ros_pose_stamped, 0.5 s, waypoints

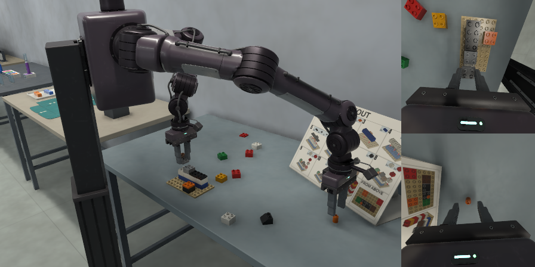R 547 -448 50, -1 0 -100, -94 -34 1, 44. L 231 4 89, 0 0 -100, -93 -37 0, 31. Base. Camera -100 -1141 658, 31 88 -37, 93 -36 -7
right_pose: {position: {x: 0.5468, y: -0.4477, z: 0.0503}, orientation: {x: 0.819, y: -0.573, z: -0.003, w: 0.002}}
right_gripper: {position: 0.0440}
left_pose: {position: {x: 0.2310, y: 0.0044, z: 0.0888}, orientation: {x: -0.829, y: 0.559, z: 0.002, w: 0.000}}
left_gripper: {position: 0.0307}
base: {forward: 0.0000, left: 0.0000, turn_left: 0.000}

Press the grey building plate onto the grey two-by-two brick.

right_pose: {position: {x: 0.5464, y: -0.4484, z: 0.0199}, orientation: {x: 0.817, y: -0.577, z: 0.001, w: 0.000}}
left_pose: {position: {x: 0.2285, y: 0.0034, z: 0.0647}, orientation: {x: -0.829, y: 0.559, z: 0.002, w: 0.000}}
left_gripper: {position: 0.0000}
